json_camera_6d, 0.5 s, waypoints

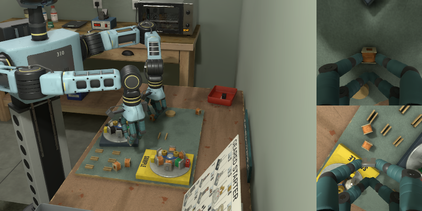R -85 108 1119, 1 89 46, -48 -40 78, 18, tips 19 -18 130, 19 17 130, -19 5 130, -19 -4 131. L -11 36 1438, 1 89 46, -73 -31 61, 16, tips 19 16 129, 19 -17 131, -19 -4 130, -19 5 130. Base. Camera 733, -1 -89 -46
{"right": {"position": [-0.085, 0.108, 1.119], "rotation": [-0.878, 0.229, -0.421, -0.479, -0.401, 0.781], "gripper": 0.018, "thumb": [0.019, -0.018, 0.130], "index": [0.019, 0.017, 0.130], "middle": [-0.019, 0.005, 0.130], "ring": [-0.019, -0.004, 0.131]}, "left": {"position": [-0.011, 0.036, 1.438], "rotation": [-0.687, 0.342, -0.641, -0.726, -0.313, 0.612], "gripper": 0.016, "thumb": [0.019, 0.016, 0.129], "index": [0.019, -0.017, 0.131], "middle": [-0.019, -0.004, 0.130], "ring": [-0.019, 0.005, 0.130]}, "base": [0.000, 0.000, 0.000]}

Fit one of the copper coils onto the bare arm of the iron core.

{"right": {"position": [-0.084, 0.108, 1.119], "rotation": [-0.878, 0.229, -0.421, -0.479, -0.401, 0.781], "gripper": 0.003, "thumb": [0.019, 0.011, 0.116], "index": [0.019, -0.027, 0.095], "middle": [-0.019, -0.033, 0.095], "ring": [-0.019, 0.036, 0.093]}, "left": {"position": [-0.018, -0.018, 1.395], "rotation": [-0.718, 0.327, -0.614, -0.696, -0.326, 0.640], "gripper": 0.001, "thumb": [0.019, -0.014, 0.112], "index": [0.019, 0.028, 0.098], "middle": [-0.019, 0.035, 0.095], "ring": [-0.019, -0.034, 0.095]}, "base": [0.000, 0.000, 0.000]}
